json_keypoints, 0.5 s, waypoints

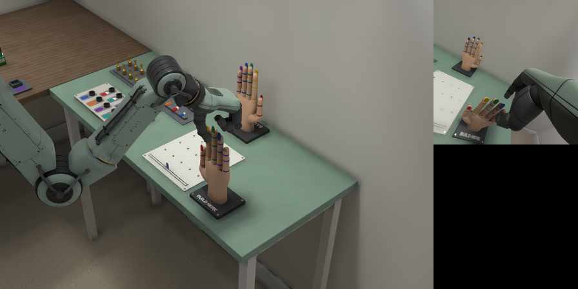R 632 -21 236, 10 6 -99, 99 11 10, 27, tips 19 24 148, 20 88 150, 8 52 89, -13 48 79. Base. Camera 159 -1067 1066, 32 73 -60, 91 -41 0
{"arm": {"points": [619.9, -28.5, 355.0, 608.4, -23.8, 233.3, 654.8, -18.8, 238.2], "thumb": [19.2, 24.1, 148.5], "index": [19.6, 88.1, 150.1], "middle": [8.4, 52.3, 88.8], "ring": [-13.4, 48.4, 79.3]}, "base": [0.0, 0.0, 0.000]}

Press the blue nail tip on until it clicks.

{"arm": {"points": [620.1, -15.0, 343.8, 602.0, -12.5, 223.0, 648.7, -13.5, 225.0], "thumb": [19.3, 24.3, 148.5], "index": [19.5, 88.0, 150.1], "middle": [7.4, 52.3, 89.8], "ring": [-13.4, 48.6, 78.7]}, "base": [0.2, 0.0, 0.000]}
